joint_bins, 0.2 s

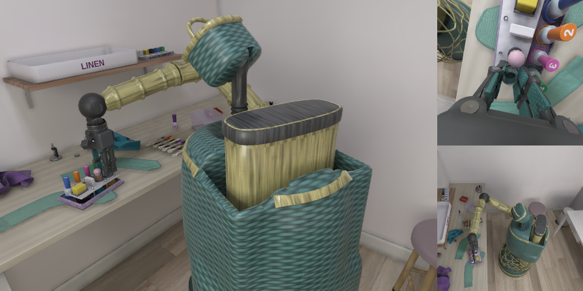R joints 117 -2 87 102 116 81 -17, 467 307 69, 0 -1 -100, 87 49 0, 25. Torso joints 377. Base. Camera -613 392 597, 81 -40 -42, -46 -89 -4

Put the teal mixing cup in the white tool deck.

128 128 128 128 128 128 128 92 128 128 128 128
